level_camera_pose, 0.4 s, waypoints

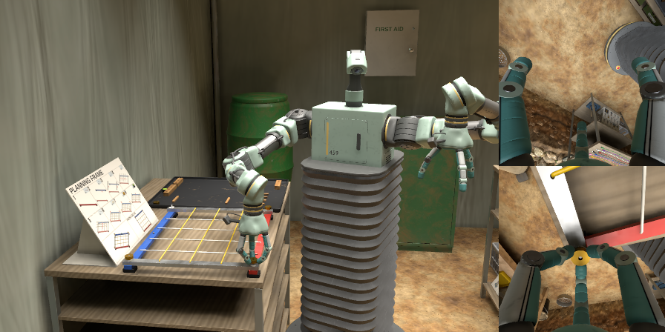R 1 684 1467, 0 100 -1, 81 1 59, 20, tips 0 -20 146, 15 7 146, -16 8 145. L 562 416 1395, 0 100 0, -86 0 51, 142, tips 0 82 147, 71 -41 147, -71 -41 147. Base. Camera 743, 0 26 97, 100 2 0
R500671617500600499581501559020t500500500i500500500m500500500 L640604599500600500414500551142t500500500i500500500m500500500 B500500500

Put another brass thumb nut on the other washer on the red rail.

R501671616500600500589500455006t500521489i481485486m518484487 L640604599500600500414500550142
